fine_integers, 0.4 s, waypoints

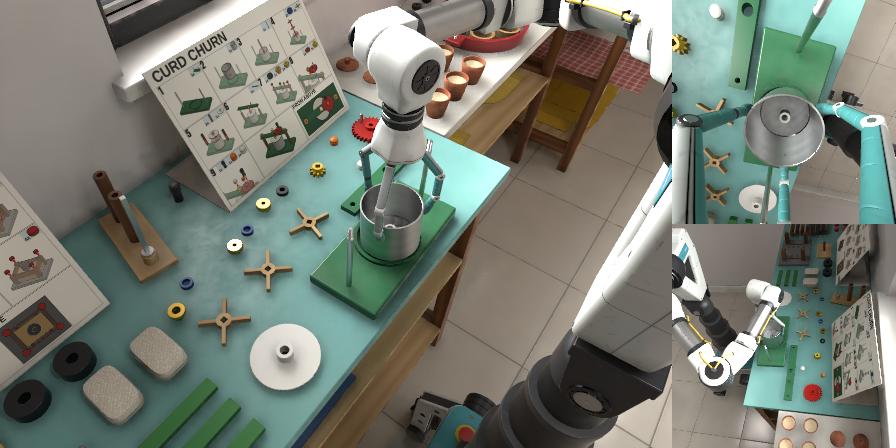R 376 -117 899, -1 0 -100, -96 28 0, 103, tips 0 -58 199, 50 29 199, -50 30 199. Base. Camera 107 412 1556, 38 -52 -76, -81 -59 0
37603,-11676,89880,18824,-25077,-23,10313,0,-5776,19881,5045,2938,19892,-4963,2955,19879,0,0,0

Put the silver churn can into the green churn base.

37509,-11744,90133,18838,-25077,-22,8831,-100,-3779,19791,2144,1826,19689,-2061,1637,19575,-11,3,0
